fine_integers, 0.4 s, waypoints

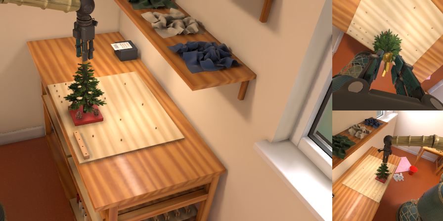R 726 95 1183, 0 0 -100, 57 -82 0, 32. Camera 700 -1456 2084, 21 77 -61, 98 -18 12
72635,9485,118288,-29972,-9311,-77,3210

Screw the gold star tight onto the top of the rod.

72718,9424,118250,-26622,-16769,-14,7424
